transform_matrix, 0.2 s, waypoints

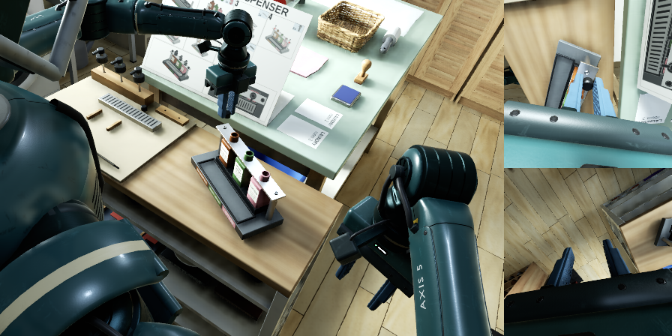R 359 -340 1075, 0 0 -100, 1 100 0, 46. L 558 167 961, 1 -1 -100, 100 -5 1, 17. Base. Camera 5 -396 1536, 57 46 -69, 73 -66 16
right matrix: -1.000 0.009 -0.002 0.359 0.009 1.000 0.002 -0.340 0.002 0.002 -1.000 1.075; gripper: 0.046
left matrix: 0.051 0.999 0.010 0.558 0.999 -0.051 -0.006 0.167 -0.005 0.011 -1.000 0.961; gripper: 0.017
base: 0.000 0.000 0.000

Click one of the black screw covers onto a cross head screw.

right matrix: -1.000 0.009 -0.003 0.358 0.009 1.000 0.002 -0.340 0.003 0.002 -1.000 1.076
left matrix: 0.050 0.999 0.010 0.558 0.999 -0.050 -0.006 0.167 -0.005 0.011 -1.000 0.956; gripper: 0.000
